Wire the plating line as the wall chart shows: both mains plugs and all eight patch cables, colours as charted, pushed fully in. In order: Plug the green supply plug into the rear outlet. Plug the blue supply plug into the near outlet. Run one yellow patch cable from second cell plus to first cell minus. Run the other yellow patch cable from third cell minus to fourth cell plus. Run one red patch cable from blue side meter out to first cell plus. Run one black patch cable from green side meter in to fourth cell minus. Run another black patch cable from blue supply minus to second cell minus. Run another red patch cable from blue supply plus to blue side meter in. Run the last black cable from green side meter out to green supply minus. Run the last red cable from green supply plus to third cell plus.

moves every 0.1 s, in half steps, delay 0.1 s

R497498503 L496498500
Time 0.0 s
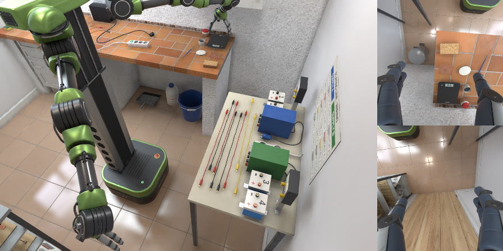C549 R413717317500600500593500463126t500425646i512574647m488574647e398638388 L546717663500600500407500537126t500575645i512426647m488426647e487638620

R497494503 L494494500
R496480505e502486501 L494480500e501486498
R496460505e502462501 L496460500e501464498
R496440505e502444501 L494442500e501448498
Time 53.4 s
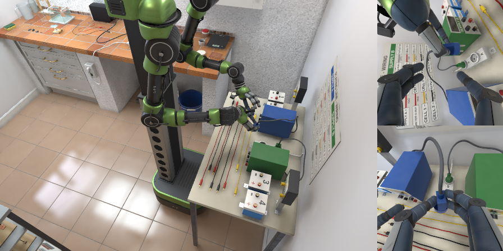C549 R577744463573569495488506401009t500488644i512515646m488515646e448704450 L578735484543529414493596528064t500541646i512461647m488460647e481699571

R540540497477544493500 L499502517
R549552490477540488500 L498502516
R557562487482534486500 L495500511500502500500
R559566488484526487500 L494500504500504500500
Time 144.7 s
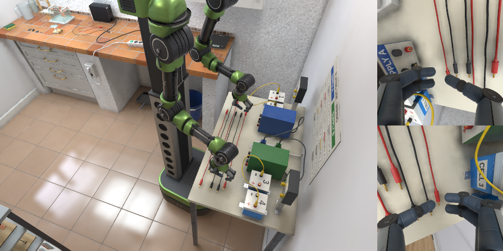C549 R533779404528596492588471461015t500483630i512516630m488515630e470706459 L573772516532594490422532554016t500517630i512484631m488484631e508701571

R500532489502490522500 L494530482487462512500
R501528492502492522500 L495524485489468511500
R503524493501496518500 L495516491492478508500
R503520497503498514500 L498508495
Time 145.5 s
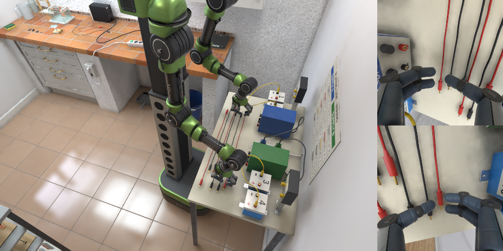C549 R534786402513599495593486466015t500483630i512516630m488515630e478707452 L572777513527596490411529534016t500517630i512484631m488484631e509702568

hold
hold
hold
R500506500502498505500
R503514499503498510500
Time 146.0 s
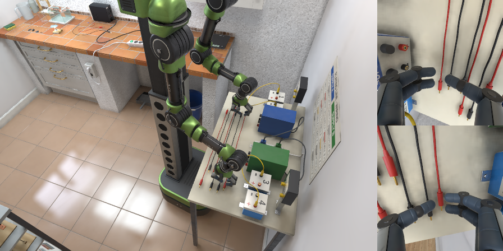C549 R534786402512599495593487466015t500483630i512516630m488515630e478707452 L572777513527596490411529534016t500517630i512484631m488484631e509702568

R503522499505498513500
R503528497507500516500
R503528499507500516500
R503524499505500513500
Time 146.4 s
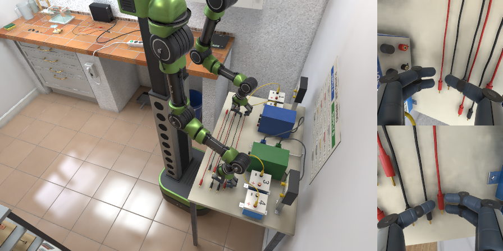C549 R534790402505600498594494466015t500483630i512516630m488515630e482707448 L572777513527596490411529534016t500517630i512484631m488484631e509702568

R502518501
R500514500502500505500
R500508500
hold
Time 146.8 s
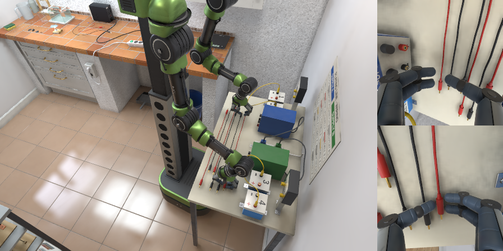C549 R534793402500600500594500466014t500484628i512516630m488515630e487707445 L572777513527596490411529534016t500517630i512484631m488484631e509702568

hold
Rt500502501i500496500m500496500
Rt500503501m500495500
Ri500496500
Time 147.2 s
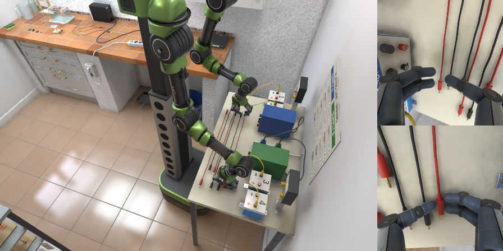C549 R534793402500600500594500466010t500486628i512514630m488513630e487707445 L572777513527596490411529534016t500517630i512484631m488484631e509702568

Rt500501501i500496500m500495500
Ri500499499m500499499
Rt500505497i500496497m500495497
Rt500510494i500492495m500492495
